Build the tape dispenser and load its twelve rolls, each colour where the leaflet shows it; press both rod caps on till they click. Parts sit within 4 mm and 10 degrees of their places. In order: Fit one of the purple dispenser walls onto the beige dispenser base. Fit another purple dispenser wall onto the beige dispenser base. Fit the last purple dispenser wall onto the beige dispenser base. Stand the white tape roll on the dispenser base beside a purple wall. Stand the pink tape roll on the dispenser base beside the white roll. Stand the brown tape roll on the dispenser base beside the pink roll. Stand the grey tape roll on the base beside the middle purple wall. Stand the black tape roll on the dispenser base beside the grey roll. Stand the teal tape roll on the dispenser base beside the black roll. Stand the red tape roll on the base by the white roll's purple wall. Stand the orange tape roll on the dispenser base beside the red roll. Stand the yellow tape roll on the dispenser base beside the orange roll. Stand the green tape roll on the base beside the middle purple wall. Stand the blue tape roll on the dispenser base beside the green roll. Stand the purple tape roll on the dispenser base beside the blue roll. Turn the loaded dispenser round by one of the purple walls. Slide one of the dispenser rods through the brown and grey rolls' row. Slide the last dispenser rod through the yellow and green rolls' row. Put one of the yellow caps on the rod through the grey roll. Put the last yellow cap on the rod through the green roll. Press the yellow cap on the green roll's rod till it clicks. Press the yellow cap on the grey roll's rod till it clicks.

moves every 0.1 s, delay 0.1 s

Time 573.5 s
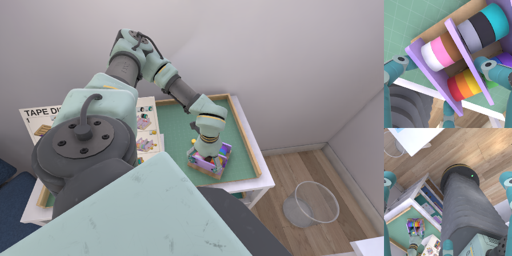C552 R612535214500600500416500446142t500418647i571541647m429541647e600499148 L513653333500600500545501589090t500550646i548476647m450474647e459563365 E551551

Lt500506500i502496500m501497500
Lt500504500i498496500
hold
Li498499500
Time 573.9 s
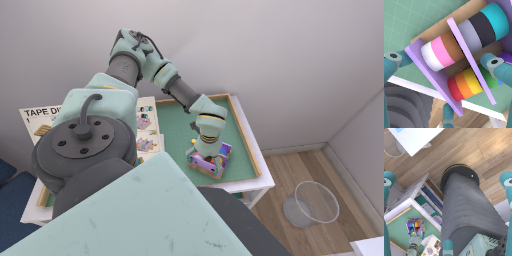C552 R612535214500600500416500446142t500418647i571541647m429541647e600499148 L513653333500600499545501589101t500557647i552471646m449471646e459563365 E551551

hold
hold
L499485499
L499470499e497481502
L499453499e492473502
